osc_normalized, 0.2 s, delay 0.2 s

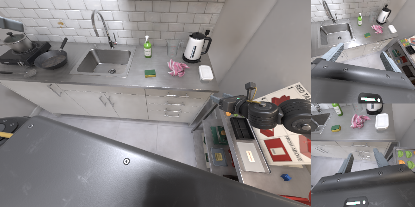R 532 -193 279, 72 40 -57, 49 -87 0, 60. L 309 470 621, 79 -14 -60, -23 -97 -7, 110. Base. Head 17 57. Camera 118 21 727, 52 16 -84, 30 -96 0

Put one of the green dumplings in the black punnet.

[0.002, 0.000, -0.001, 0.000, 0.000, 0.000, -0.09, 0.000, 0.000, 0.000, 0.000, 0.000, 0.000, -1.00, 0.157, 0.000, 0.000, 0.000, 0.000]
